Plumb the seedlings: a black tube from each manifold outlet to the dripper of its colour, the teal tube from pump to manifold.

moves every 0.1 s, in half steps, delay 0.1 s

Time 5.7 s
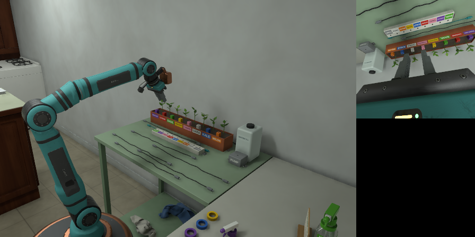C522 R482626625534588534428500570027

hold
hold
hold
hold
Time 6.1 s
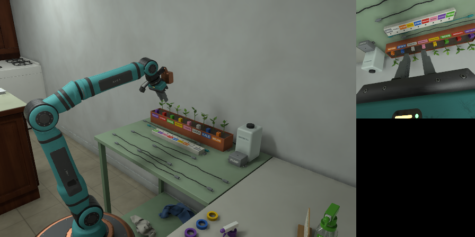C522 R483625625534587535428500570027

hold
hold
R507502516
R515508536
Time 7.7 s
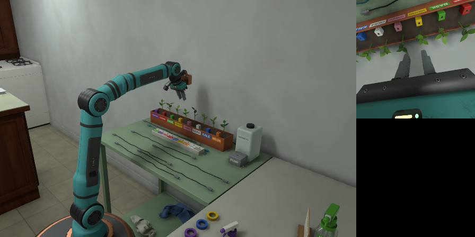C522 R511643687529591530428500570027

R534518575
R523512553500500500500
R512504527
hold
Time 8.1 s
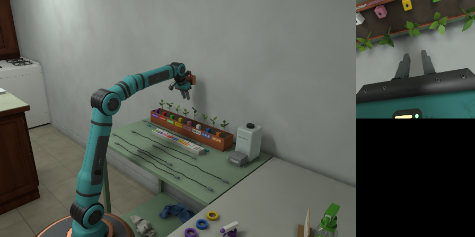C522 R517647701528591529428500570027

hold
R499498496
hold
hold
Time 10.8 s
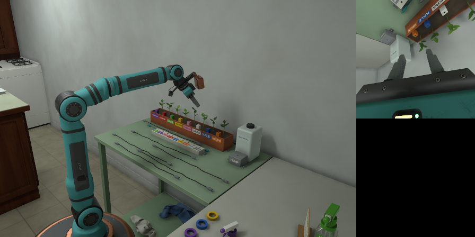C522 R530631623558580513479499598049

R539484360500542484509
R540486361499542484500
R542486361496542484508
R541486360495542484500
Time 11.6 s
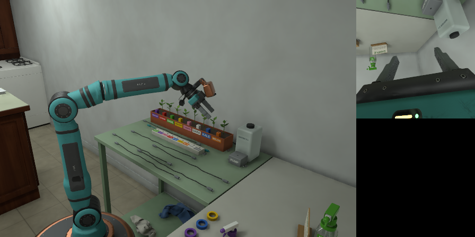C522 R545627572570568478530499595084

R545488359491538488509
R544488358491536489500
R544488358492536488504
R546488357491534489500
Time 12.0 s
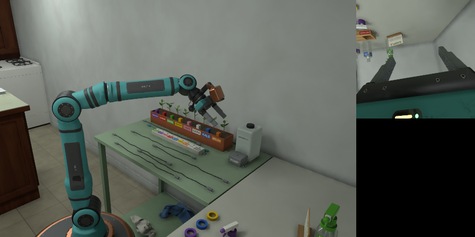C522 R553625546568562460551500586102

R546488359492530491500
R542490372492526493500
R534490390492522494500
R526492418495516494500
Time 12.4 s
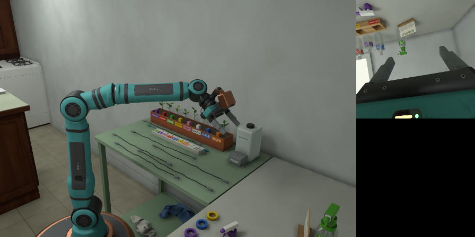C522 R561624521562556445566500575106

R517492442496510496500
R509494469
hold
hold
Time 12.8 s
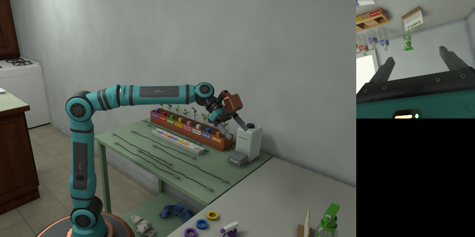C522 R565623509559553440572500570106

hold
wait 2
R497496503
hold
hold
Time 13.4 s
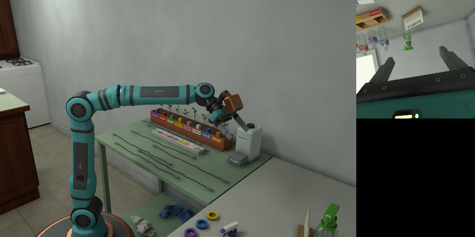C522 R566623509559553439572500570106

R496498501
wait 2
R504498487
R514502469
R527508443501500501500
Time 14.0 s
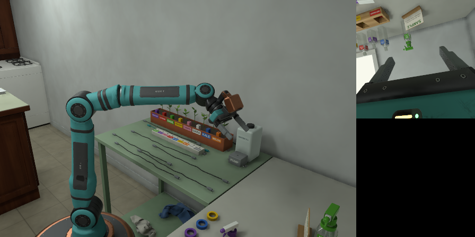C522 R566623508559553439572500570106

R540512422
R552516400503500503500
R563518383504500504500
R566520372504500504500
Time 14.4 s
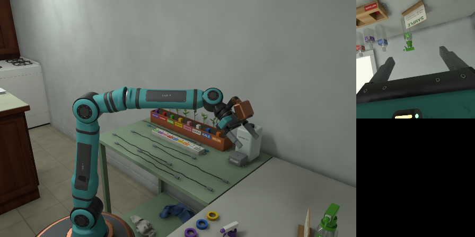C522 R574626493558555440572500570106

R568520370504500504500
R566520372504500504500
R568518373504500504500
R568520370504500504500
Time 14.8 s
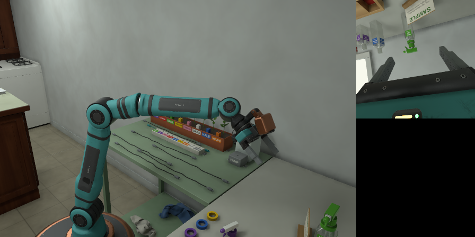C522 R588630469556559442572500570106

R568520370504498504500
R568520371
R565518374503500503500
R560516385503500503500
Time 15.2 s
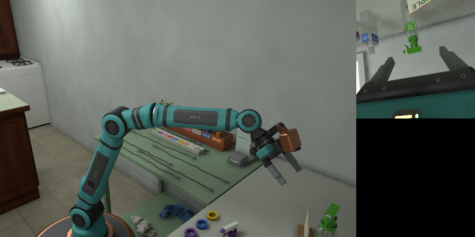C522 R601635446555562445571500570106

R552514402
R536510426
R522504449500500500500
R510500473
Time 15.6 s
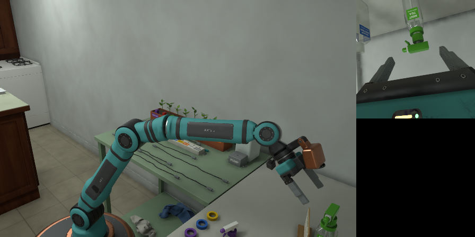C522 R610638428554564446571500570106

hold
R499498499
hold
hold
R508510489
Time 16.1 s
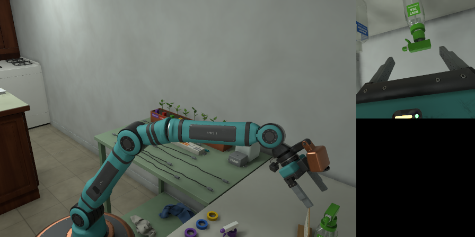C522 R611638426554564446571500570106

R520522477
R535542462500498500500
R541546459
R535542462
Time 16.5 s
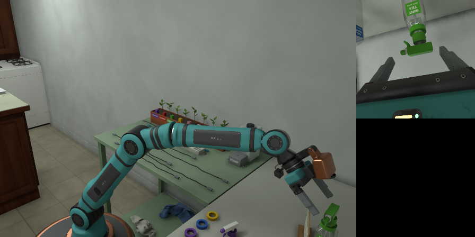C522 R616643422554565446571500571106

R524528473
R511514486
R504504493
hold
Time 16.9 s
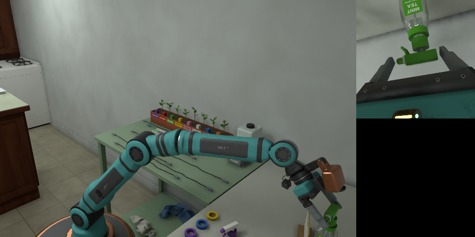C522 R620649417554565446570500571106

hold
hold
R496496501500500500496
hold
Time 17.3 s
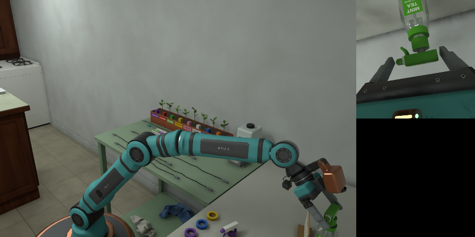C522 R621649417554564446570500571106

R497496500500500500496
R499496501500500500496
R499496501500500500496
R497496500500500500496
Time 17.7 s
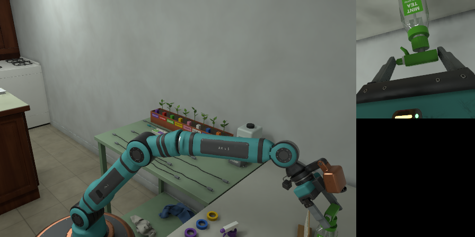C522 R621649417554565446570500571096

R497496500499500499496
R497496500499500499496
R496496501500500500496
R496496501501500499496
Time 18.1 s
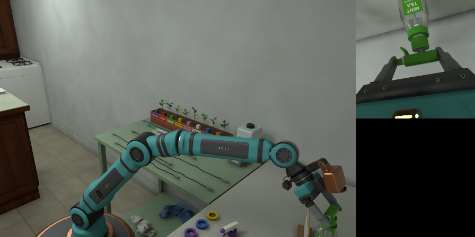C522 R621649417554564446570500571088

R497496500501500499496
R497496500500500500496
hold
R496496501500500500496
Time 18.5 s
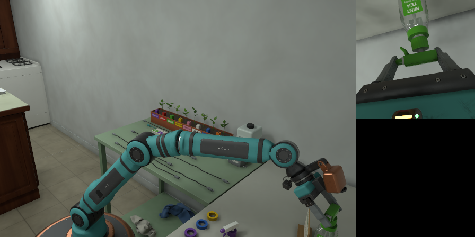C522 R621649417554564446570500571085

hold
hold
hold
R497480500
R496460501
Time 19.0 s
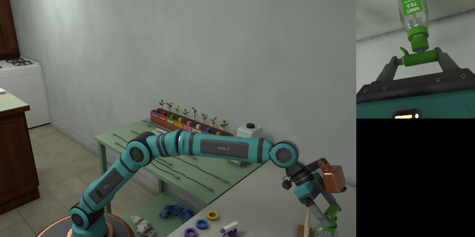C522 R621649417554564446570500571085

R496430504
R494404508
R490376518
R483364534499498499500
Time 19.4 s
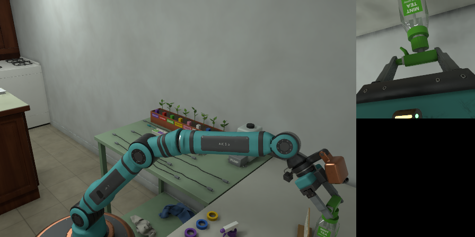C522 R621639417554565446570500571085

R471370562499494499500
R461392589499488499500
R454428608500486500500
R450456617501484499500
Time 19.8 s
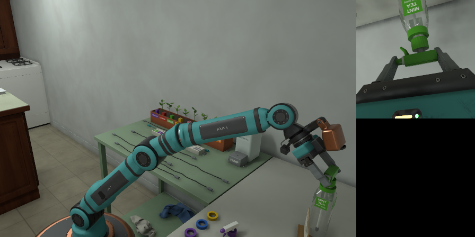C522 R617617427556564448568500573085

R448476623502484499500
R445480630500482500500
R442480639500480500500
R441478642500478500500
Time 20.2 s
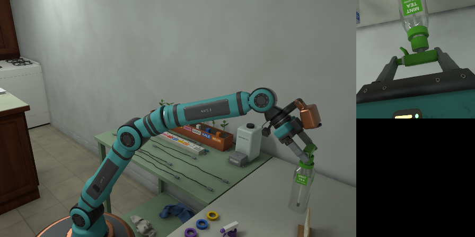C522 R608611449561564454560500580085

R441478642502476499500
R442478641503476501500
R442478640501474502500
R443478641501474502500
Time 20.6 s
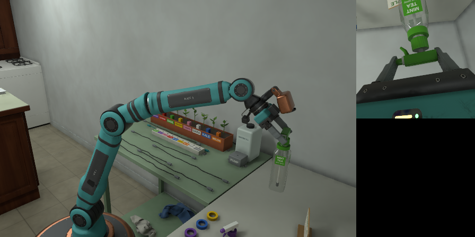C522 R598608475567564463548500588085

R441478641500474500500
R441478643502474499500
R443478642502472499500
R444478641502472499500
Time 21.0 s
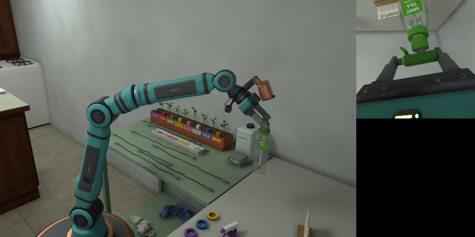C522 R588605500572564474534501594085

R443478641500472500500
R442478641500472500500
R443478641500472500500
R443480642502470502500
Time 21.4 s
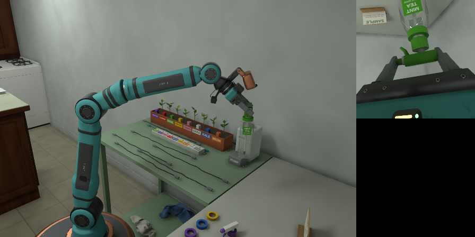C522 R578601526576564486517501599085

R444480642502470502500
R444482643502470500500
R445482642500472500500
R443482643500472500500
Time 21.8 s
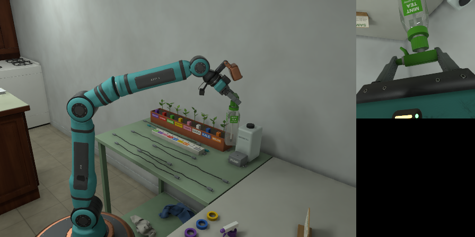C522 R568599552577564500499500600085

R444484643500470500500
R442486643502470500500
R442486643502470500500
R442486644502472500500
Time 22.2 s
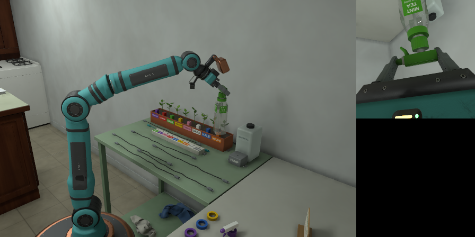C522 R558596578575564514481501598085

R444486643500472500500
R443488644500472500500
R443490643502474501500
R442490643502474501500
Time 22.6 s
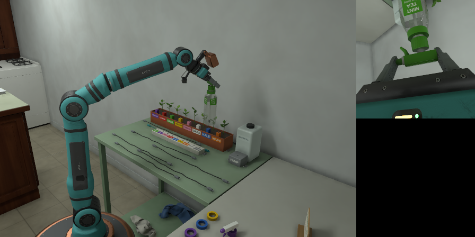C522 R548595604572564526465501594085

R442490643502474501500
R442490643500474500500
R444490644501476498500
R442490644501476498500
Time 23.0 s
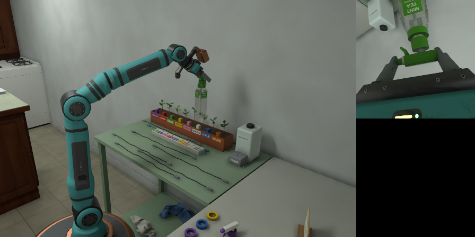C522 R538594630567565537451500587085

R442494645502478501500
R443494644502478501500
R444494644502480501500
R442494642500480500500
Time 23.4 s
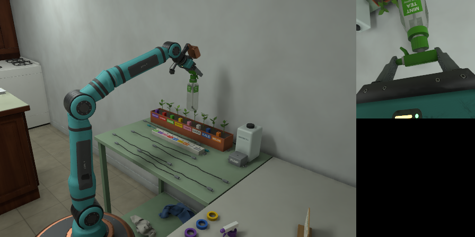C522 R527593656561564546439500580085

R445496634500482500500
R451496618500484500500
R462496595503488500500
R472494570503492500500
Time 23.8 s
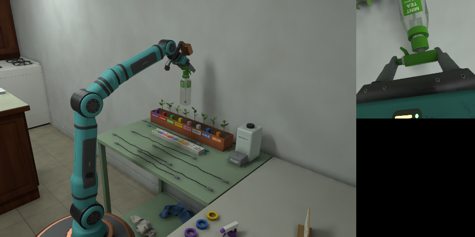C522 R518593680556565552431501572085

R483496540
R491496517
hold
hold
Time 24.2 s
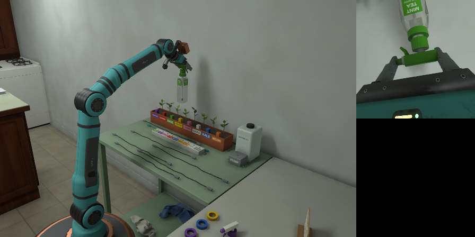C522 R514593690554564555428500570085

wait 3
R501496496
R502496493
hold
hold
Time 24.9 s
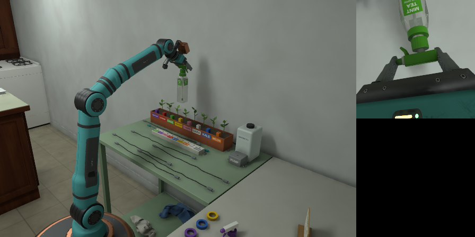C522 R514593689554564555428500570085

hold
R499498501
R504498513
R510498530
